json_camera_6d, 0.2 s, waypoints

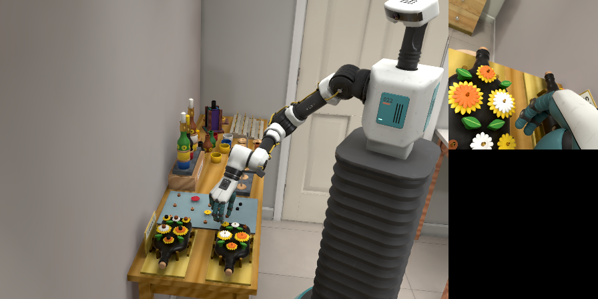R 1 238 1497, -4 90 44, -58 34 -74, 36, tips 15 21 124, 24 73 125, 7 72 125, -10 40 65, -22 39 59. Base. Camera 977, 4 -89 -45
{"arm": {"position": [0.001, 0.238, 1.497], "rotation": [0.817, 0.283, -0.503, -0.576, 0.342, -0.742], "gripper": 0.036, "thumb": [0.015, 0.021, 0.124], "index": [0.024, 0.073, 0.125], "middle": [0.007, 0.072, 0.125], "ring": [-0.010, 0.040, 0.065], "little": [-0.022, 0.039, 0.059]}, "base": [0.000, 0.000, 0.000]}

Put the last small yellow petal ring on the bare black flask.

{"arm": {"position": [-0.005, 0.225, 1.507], "rotation": [0.869, 0.250, -0.427, -0.494, 0.375, -0.785], "gripper": 0.037, "thumb": [0.015, 0.021, 0.124], "index": [0.024, 0.073, 0.125], "middle": [0.007, 0.073, 0.125], "ring": [-0.010, 0.040, 0.066], "little": [-0.021, 0.039, 0.060]}, "base": [0.000, 0.000, 0.000]}
